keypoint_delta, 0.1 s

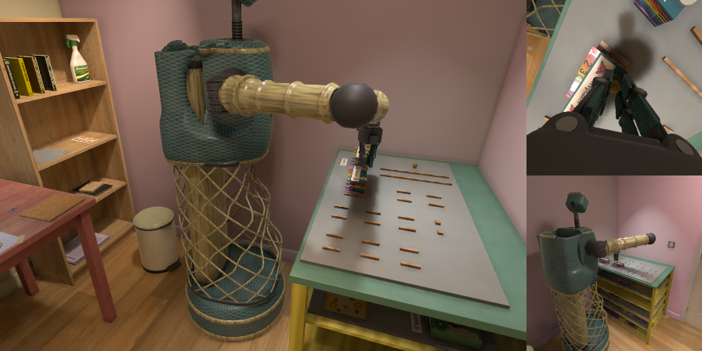R 426 523 1234, 0 100 0, 100 0 3, 16. Base. Camera 632, 0 43 90, 100 0 0

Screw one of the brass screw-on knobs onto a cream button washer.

R500501499510500514491500489 B500500500
